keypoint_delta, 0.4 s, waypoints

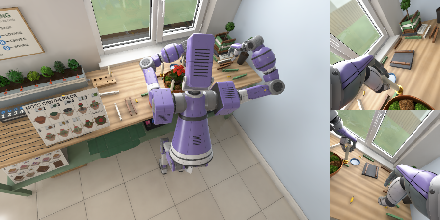R 550 791 979, 0 100 1, -30 -1 95, 22, tips 15 21 124, 15 73 125, 6 43 74, -10 40 66. L 235 917 1068, 0 100 0, -10 0 -100, 13, tips 15 -32 125, 24 -60 125, 7 -61 126, -10 -43 56. Base. Camera 1947, 8 84 53, 100 -9 0

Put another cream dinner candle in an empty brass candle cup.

R500500500499500504501500496t500500500i500500500m500500500r500500499 L500504500501500513498500487t500491497i499504498m499507497r500500500 B500500500
